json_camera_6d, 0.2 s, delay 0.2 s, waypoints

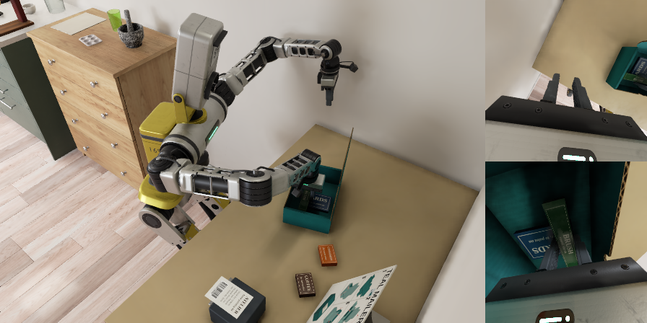R 231 125 1409, 9 61 78, -94 -21 26, 29. L 339 -240 1514, 13 76 64, -33 64 -69, 26. Base. Camera 1082, -3 -74 -68
{"right": {"position": [0.231, 0.125, 1.409], "rotation": [-0.326, 0.761, -0.560, -0.942, -0.208, 0.265], "gripper": 0.029}, "left": {"position": [0.339, -0.240, 1.514], "rotation": [0.935, 0.120, -0.334, -0.330, 0.643, -0.692], "gripper": 0.026}, "base": [0.000, 0.000, 0.000]}

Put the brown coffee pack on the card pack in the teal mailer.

{"right": {"position": [0.231, 0.109, 1.394], "rotation": [-0.337, 0.757, -0.560, -0.937, -0.214, 0.275], "gripper": 0.037}, "left": {"position": [0.339, -0.240, 1.514], "rotation": [0.934, 0.118, -0.336, -0.330, 0.643, -0.691], "gripper": 0.026}, "base": [0.000, 0.000, 0.000]}
